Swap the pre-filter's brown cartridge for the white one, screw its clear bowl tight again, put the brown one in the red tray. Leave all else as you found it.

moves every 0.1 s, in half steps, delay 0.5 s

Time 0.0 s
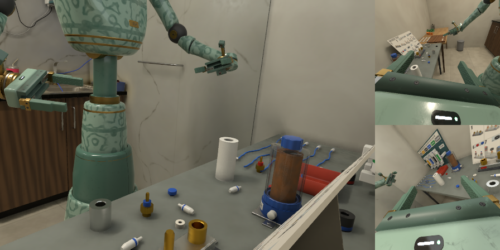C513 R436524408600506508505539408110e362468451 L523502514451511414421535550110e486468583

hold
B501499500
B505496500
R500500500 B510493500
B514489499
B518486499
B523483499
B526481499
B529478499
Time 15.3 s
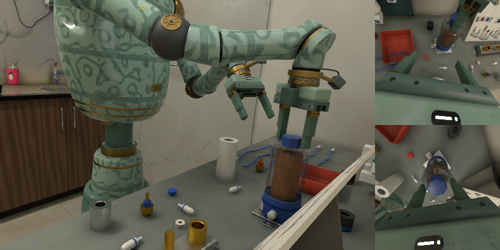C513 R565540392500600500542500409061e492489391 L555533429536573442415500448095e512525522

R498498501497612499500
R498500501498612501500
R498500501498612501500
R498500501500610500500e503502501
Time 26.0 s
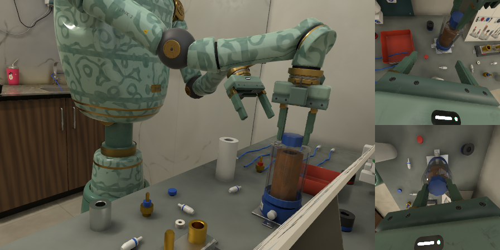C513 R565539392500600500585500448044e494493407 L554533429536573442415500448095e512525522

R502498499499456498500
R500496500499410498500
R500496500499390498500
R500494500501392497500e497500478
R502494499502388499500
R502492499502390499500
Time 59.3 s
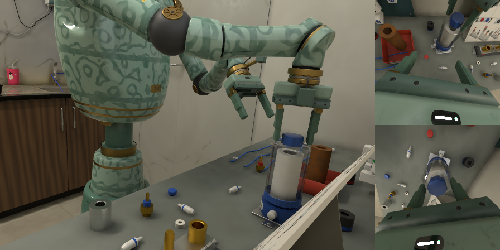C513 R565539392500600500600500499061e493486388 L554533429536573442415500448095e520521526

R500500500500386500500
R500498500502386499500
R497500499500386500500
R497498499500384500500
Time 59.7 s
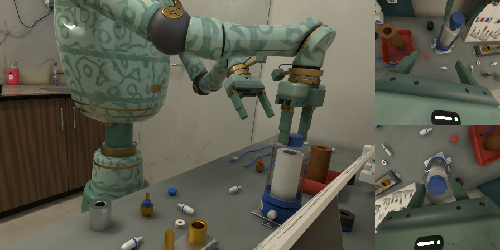C513 R565538392500600500576500565061e492486387 L554533429536573442415500448095e520521526

R498500501500384500500
R500498500500386500500
R500500500500386500500
R500498500500386500500
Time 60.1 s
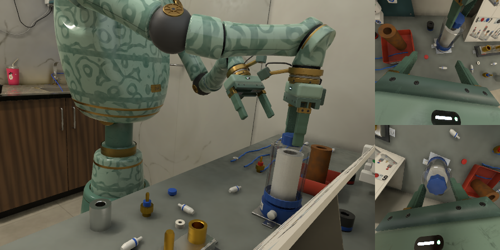C513 R565538392500600500502500600061e492485387 L554533429536573442415500448095e520521526

R498500501500386500500
R498498501502386499500
R500500500502386499500
R500498500500386500500
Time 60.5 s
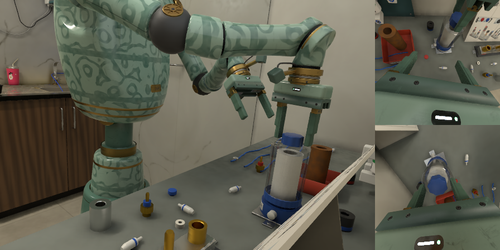C513 R565538392500600500427500568061e492485387 L554533429536573442415500448095e520521526

R500498500500386500500
R498498501500384500500
R498500501500386500500
R498500501502386499500
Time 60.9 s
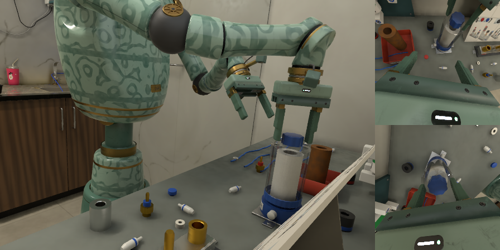C513 R565538392500600500402500481061e492485387 L554533429536573442415500448095e520521526

R500500500502386499500
R500500500500388500500
R500500500500392500500
R500498500500432500500
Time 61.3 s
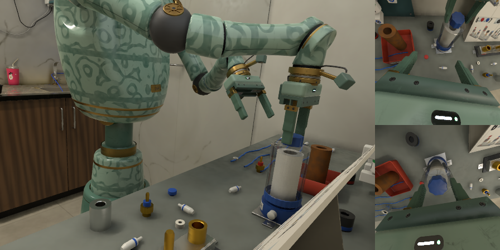C513 R565538392500600500448500415061e492485387 L554533429536573442415500448095e520521526

R500498500500472500500
hold
R498500501500500500460
R498500501500502500460
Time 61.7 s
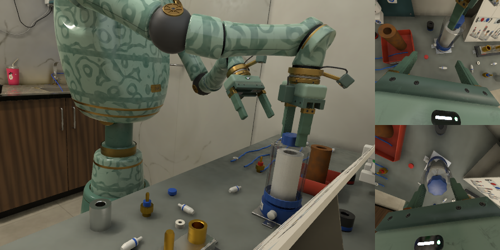C513 R565538392500600500527500404061e492485387 L554533429536573442415500448095e520521526

R498500501500502500460
R500498500500500500490
R500498500500500500490
R500498500500500500490
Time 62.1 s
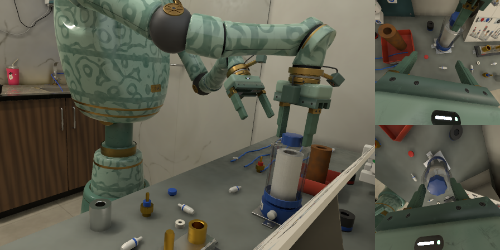C513 R565538392500600500547500412061e493485387 L554533429536573442415500448095e520521526

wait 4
R500498500500546500500e501494496
R500500500500594500500
R500500500500614500500
R500500500500614500500
R500500500498614501500
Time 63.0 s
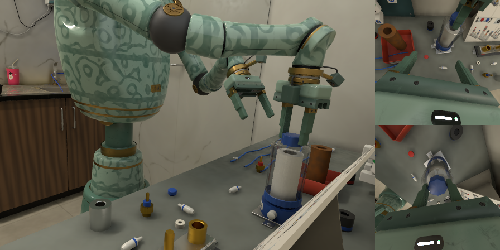C513 R565538392500600500547500412044e493485387 L554533429536573442415500448095e520521526

R500500500498616501500
R500500500498616501500
R500500500498614501500
R500500500498614501500
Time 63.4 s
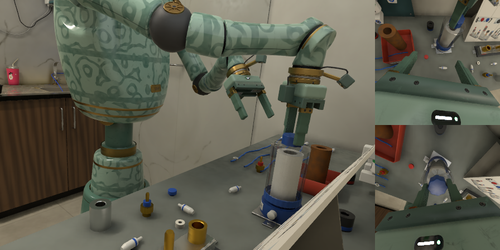C513 R565538392500600500496500400044e493484387 L554533429536573442415500448095e520521526

R500500500496614501500
R500500500499614503500e504494501
R500500500499614503500
R500500500499614503500
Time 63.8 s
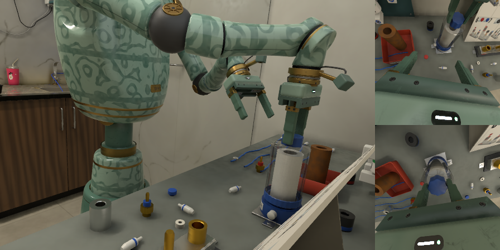C513 R565538392500600501423501436044e492485387 L554533429536573442415500448095e520521526

R501500502501614502500
R501500502501614502500
R501500502500614500500
R501500502500614500500
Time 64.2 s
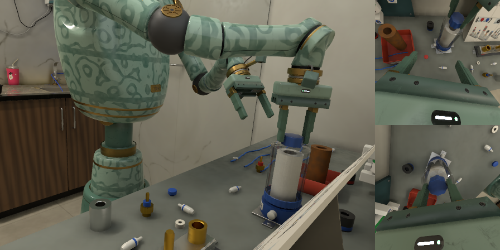C513 R565539392501600500403501525044e492485387 L554533429536573442415500448095e520521526

R501500502500614500500
R501500502500614500500
R501500502500614500500
R501500502498614501500e501496497
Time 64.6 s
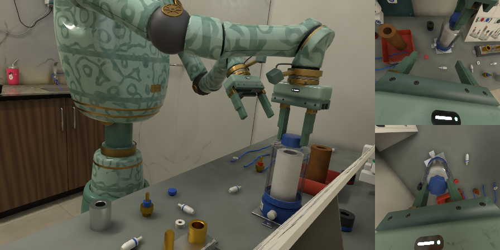C513 R565539392500600500445500583044e492485387 L554533429536573442415500448095e520521526

R501500502498614501500
R501500502498614501500
R501500502498614501500
R501500502498614501500
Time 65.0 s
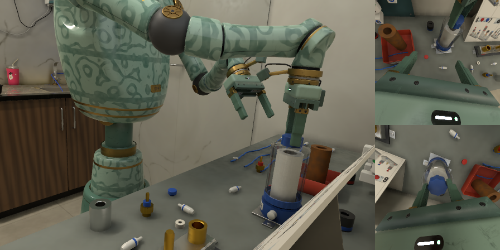C513 R565539392500600500534500594044e492486388 L554533429536573442415500448095e520521526

R501500502498606501517
R501500502499568503500
hold
R500498500
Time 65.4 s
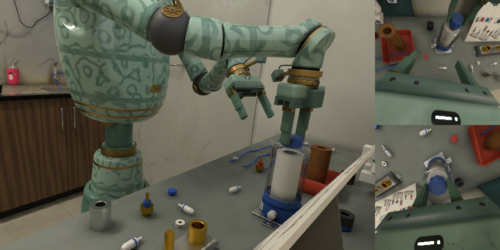C513 R565539392501600501593499537044e492486387 L554533429536573442415500448095e520521526

R500498500500492500500
R499498498500454500500
R497498499500412500500
R498498501502390499500
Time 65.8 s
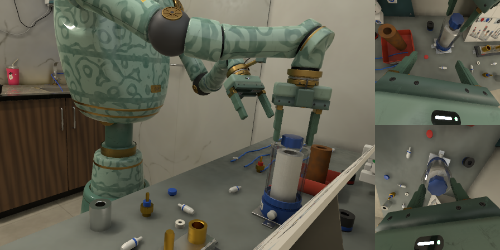C513 R565539392500600500597500477061e493486388 L554533429536573442415500448095e520521526

R498500501502386499500
R500500500502384499500
R500500500500386500500
R500498500500384500500
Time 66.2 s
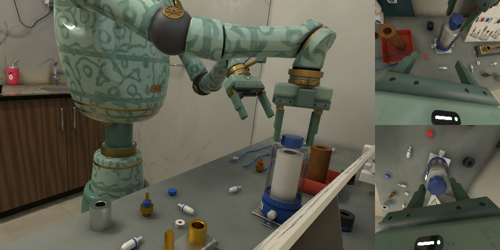C513 R565539392500600500600500490061e493486388 L554533429536573442415500448095e520521526

R498498501500386500500
R498498501502386499500
R498500501502386499500
R500500500500386500500
